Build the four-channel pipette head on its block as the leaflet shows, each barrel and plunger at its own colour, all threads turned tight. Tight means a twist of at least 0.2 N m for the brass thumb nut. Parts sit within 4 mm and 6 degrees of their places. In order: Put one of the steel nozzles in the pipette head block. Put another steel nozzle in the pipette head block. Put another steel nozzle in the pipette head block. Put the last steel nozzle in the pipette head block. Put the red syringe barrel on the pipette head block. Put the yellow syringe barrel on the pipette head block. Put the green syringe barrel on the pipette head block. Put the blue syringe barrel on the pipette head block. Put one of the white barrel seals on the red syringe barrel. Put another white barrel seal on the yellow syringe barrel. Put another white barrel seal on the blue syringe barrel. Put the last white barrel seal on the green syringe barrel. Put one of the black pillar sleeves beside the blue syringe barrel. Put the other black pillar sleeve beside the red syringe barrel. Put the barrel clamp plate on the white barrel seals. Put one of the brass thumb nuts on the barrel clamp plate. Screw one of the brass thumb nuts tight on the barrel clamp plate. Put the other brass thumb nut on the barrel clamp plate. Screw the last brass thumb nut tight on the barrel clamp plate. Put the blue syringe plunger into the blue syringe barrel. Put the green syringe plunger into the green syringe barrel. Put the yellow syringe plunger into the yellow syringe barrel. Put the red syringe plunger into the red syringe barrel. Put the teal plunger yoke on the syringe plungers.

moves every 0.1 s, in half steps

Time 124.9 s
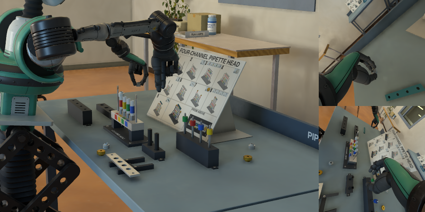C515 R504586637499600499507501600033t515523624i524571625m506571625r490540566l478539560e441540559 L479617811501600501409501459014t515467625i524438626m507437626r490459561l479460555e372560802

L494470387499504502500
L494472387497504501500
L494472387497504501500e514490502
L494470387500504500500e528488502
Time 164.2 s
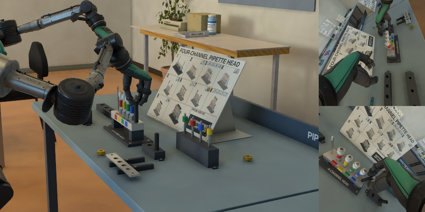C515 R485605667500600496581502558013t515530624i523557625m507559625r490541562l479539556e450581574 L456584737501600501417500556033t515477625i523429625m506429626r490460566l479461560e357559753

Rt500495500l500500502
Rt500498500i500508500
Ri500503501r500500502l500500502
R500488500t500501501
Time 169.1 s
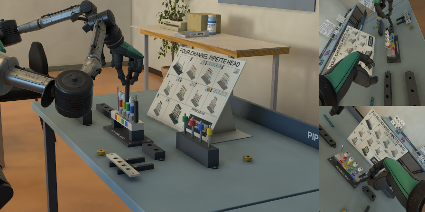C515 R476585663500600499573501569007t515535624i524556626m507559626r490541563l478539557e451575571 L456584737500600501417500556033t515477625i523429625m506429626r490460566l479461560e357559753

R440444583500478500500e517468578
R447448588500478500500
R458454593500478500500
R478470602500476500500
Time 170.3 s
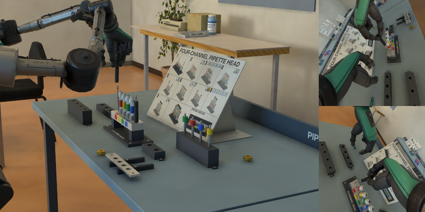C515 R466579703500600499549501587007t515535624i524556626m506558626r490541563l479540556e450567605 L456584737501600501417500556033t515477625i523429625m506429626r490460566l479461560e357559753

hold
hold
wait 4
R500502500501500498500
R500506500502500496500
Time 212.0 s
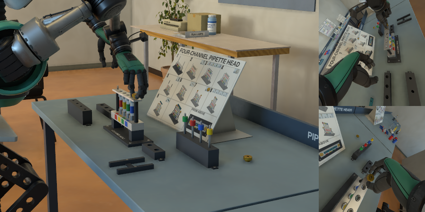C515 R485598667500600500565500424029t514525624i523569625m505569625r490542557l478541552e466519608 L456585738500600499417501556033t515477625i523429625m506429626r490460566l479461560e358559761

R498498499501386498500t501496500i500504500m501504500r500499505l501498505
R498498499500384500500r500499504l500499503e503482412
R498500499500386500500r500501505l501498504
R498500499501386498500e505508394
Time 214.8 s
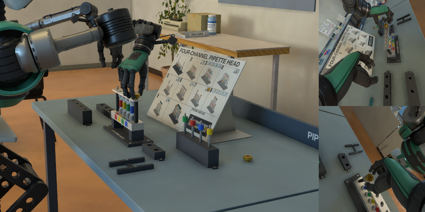C515 R484598666500600500447500416034t515522624i523571625m506571625r490540566l479539559e475539611 L456585737500600499417501556033t515477625i523429625m506429626r490460566l479461560e358559761

hold
hold
Rt500503500i501498500m501498500
Rt500508500i501493500m501492500
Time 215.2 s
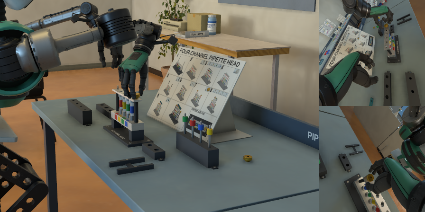C515 R485598666500600499447500415031t515524624i524570625m506570625r490540566l479539559e475539611 L456585737500600499417501556033t515477625i523429625m506429626r490460566l479461560e358559761

R500500500503502499500t500502500i500499500m500499500
R500500500503506499500t501515497i499494499m499494498r500500498l500501499
R500498500500524500500t500502500i500497500m500497500r500501500l500500501e500496496
R500498500499548502500t500497501m500497501r500500501l500500501
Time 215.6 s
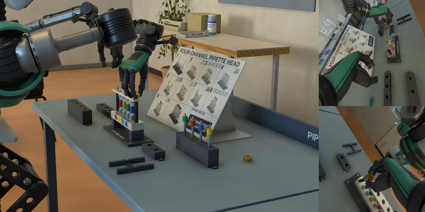C515 R485598666501600500437500422021t515529624i524565625m506565625r490540565l479539559e475539610 L456585737500600499417501556033t515477625i523429625m506429626r490460566l479461560e358559761

R498498499500578500500t500505499m500499500r500500501
R499500497502602501500t502520493i498493497m500492496r500500497l500501498e515504447
R501498498502614501500t503529489i498488496m499489495l501500497
R498498499501616503500t504530487i498486495m499488494r500500497l501501497
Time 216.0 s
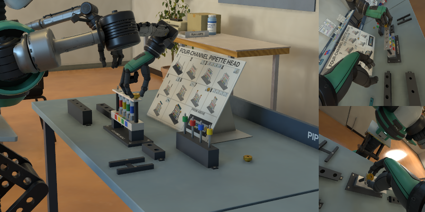C515 R485598666501600500401501484017t514532623i524564625m506564624r490540563l479539557e477539600 L456585738500600499417501556033t515477625i523429625m506429626r490460566l479461560e358559761

R496496498501616503500t505532485i498484494m499486493r500500497l501501497e505496398
R496496498501616503500t505533484i497483493m500485493r500500497e500504391
R496496500502616501500i497483494r500500497l500500498
R496496500502616501500r500500497l500500498e478488394
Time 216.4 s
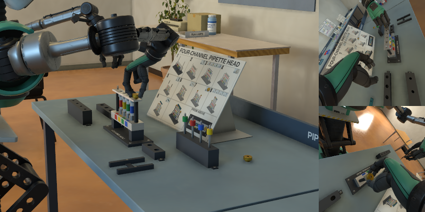C515 R485599666500600499416501554016t515532623i524564624m506563624r490540560l479540555e478540579 L456585737500600499417501556033t515477625i523429625m506429626r490460566l479461560e358559761

R495496502502616501500
R496496503502614501500r500501497l500501498e465460425
R496496505503602499500
R496496505503590499500e463434475
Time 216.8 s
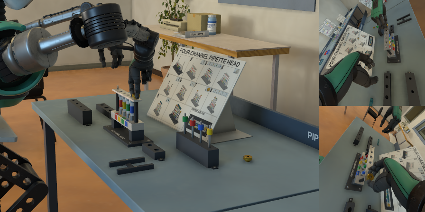C515 R485598666500600499488501599016t514531623i524563624m506563624r490541557l479541552e471533564 L456585737500600499417501556033t515477625i523429625m506429626r490460566l479461560e358559761

R497498505502582501500m500486494r499501499l500501499
R497498505500576500500
R498498504501570498500e465422532
R498498504499568497500e480454528
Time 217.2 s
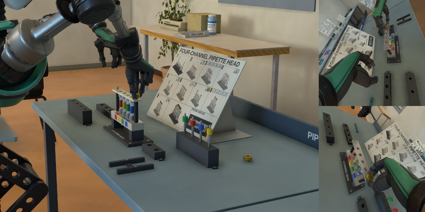C515 R484598666499600500541500591016t513531623i524563624m506563624r490542556l478542551e464517566 L456584737500600499417501556033t515477625i523429625m506429626r490460566l479461560e358559761

R498500504498574499500e499486524
R500500504498584499500e519512529
R500500504498592499500e533528543
R501500503498602499500t508533484i497485494r500501499e530518566
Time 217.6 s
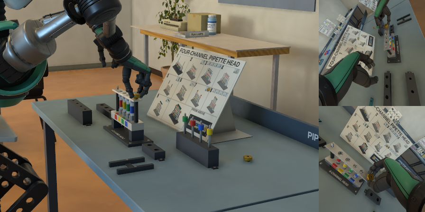C515 R484598666499600500586501551016t513531623i524563624m506563624r490542556l478542551e466518571 L456584737500600500417501556033t515477625i523429625m506429626r490460566l479461560e358559761

R503500504498612499500
R503500504498616499500
R503500504498616499500e498490615
R504500502498616499500
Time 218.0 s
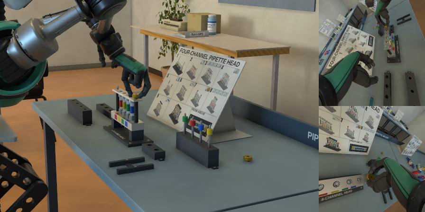C515 R484598666499600502596501471017t515531623i523563624m506563624r490543556l478542551e468517591 L456584737501600500417501556033t515477625i523429625m506429626r490460566l479461560e358559761

R504500502498616499500e492508598
R504498502497616501500
R504498502497610501500
R503498499497588501500e495516551
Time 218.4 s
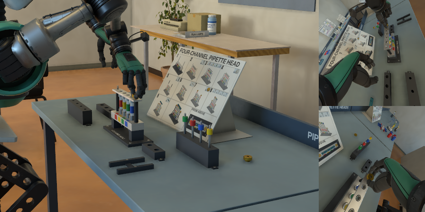C515 R484598667500600501546501411016t515532623i523564624m506563624r490543556l478542551e467520608 L456585737500600499417501556033t515477625i523429625m506429626r490460566l479461560e358559761

R503498499497562501500
R503498499500532500500
hold
hold
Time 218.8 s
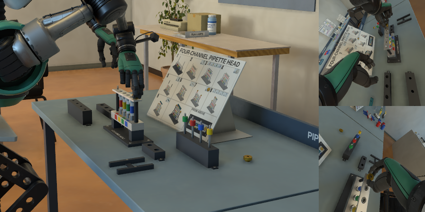C515 R484598667500600501527501404017t516532623i523564625m506563624r490543556l478542551e467522612 L456585737500600499417501556033t515477625i523429625m506429626r490460566l479461560e358559761

hold
Rt503523491i499489496m499491496
Rt501506498i500497499m500498499
Rt500499500i500501500m500501500
R503498499498494499500t500499500i499501500m501501500
R503500499498474499500t500499500i499502500m500502500
R500500500500450500500t500499500i500503500m500502500e494482484
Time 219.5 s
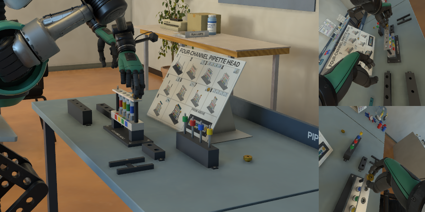C515 R485598666501600501534500406022t515529623i523566625m506565624r490543556l478542551e467521612 L456585737500600499417501556033t515477625i523429625m506429626r490460566l479461560e358559761

R500498500500422500500t500494500i500505500m500506500r500499502l500499501
R501498498500398500500t500493501i501504501m500507501r500498506l501498505
R499498497498386499500t500495501m500504501r500499504l500499503e501474425
R498500499501384498500r500499503l501498503
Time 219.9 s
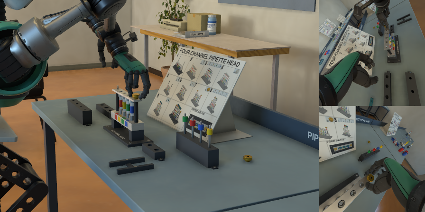C515 R485598667500600500585501448034t515522624i523571625m506572625r490541560l478540555e467516601 L456585737500600499417501556033t515477625i523429625m506429626r490460566l479461560e358559761

R497500501501384498500m500499500r500499505l501498503e504494404
R498500499500386500500
R498498499500386500500r500501503e503520388
R498500499500386500500r500500502l500500501
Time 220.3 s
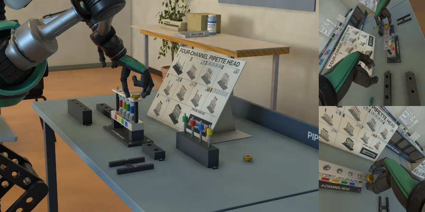C515 R484598667499600500596501528034t515522624i524571626m506571625r490540565l479538558e468517580 L456585737500600499417501556033t515477625i523429625m506429626r490460566l479461560e358559761

R501498498501392498500r500500501l500500501e498540403
R501498498503400499500r500500501
R500498500502408501500l500501501
R502498501502416501500
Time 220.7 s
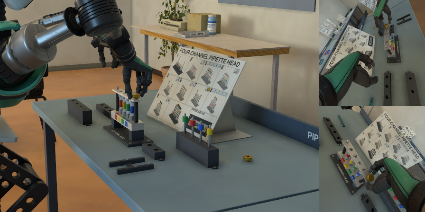C515 R484598667500600499551501586034t515522624i524571626m506571625r490540566l479538559e468526563 L456585737500600499417501556033t515477625i523429625m506429626r490460566l479461560e358559761

R504498500502420501500e517568470
R503500499502418501500e526590484
R502502496500414500500e529594501 Le500498500
R504500497500408500500e529584523
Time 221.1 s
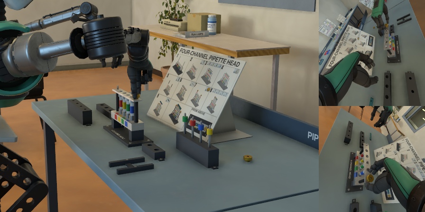C515 R484598666500600499495501600034t515522624i524571626m506571625r490540566l478539559e472542560 L456585737500600499417501556033t515477625i523429625m506429626r490460566l479461560e358559761

R503500499500398500500
R500500500500390500500
R500500500501384498500e526518588
R500500500501382498500
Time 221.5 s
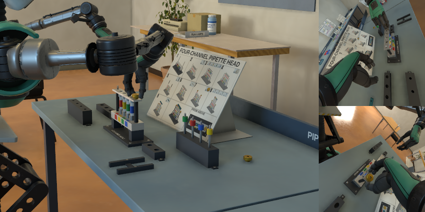C515 R485598666500600500427500568034t515522624i524571626m506571625r490540566l478539559e478551573 L456585737500600500417501556033t515477625i523429625m506429626r490460566l479461560e358559761

R500500500500384500500e515504607
R500502500498384499500e506488612
R502500501497384496500
R500498500498384495500e491482596
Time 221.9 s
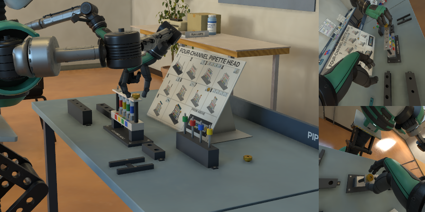C515 R485598666499600501400500491034t515522624i524571626m506571625r490540566l478539559e480550595 L456584737500600500417501556033t515477625i523429625m506429626r490460566l479461560e358559761

R500502500498384495500e483458585
R502500501497388496500e474432572
R503496499497408496500e477442551
R501500498497436496500e483464525
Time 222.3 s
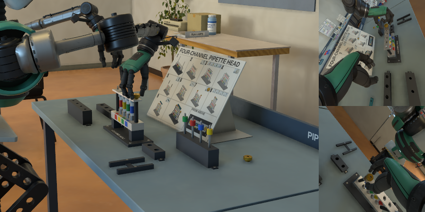C515 R484598666500600501435500424034t515522624i524571626m506571625r490540566l478539559e476541609 L456585738500600499417501556033t515477625i523429625m506429626r490460566l479461560e358559761

R501500498499466497500
hold
hold
hold
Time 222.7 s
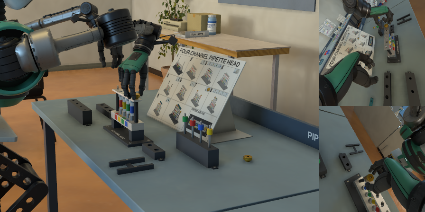C515 R485598666500600500447500415034t515522624i524571626m506571625r490540566l478539559e475539610 L456585737500600499417501556033t515477625i523429625m506429626r490460566l479461560e358559761

Rt500504500i500496500m500497500
Rt500509500i500494500m500492500
R501498498500502500500t500505500i500494500m500493500
R501498498500506500500t500505500i500494500
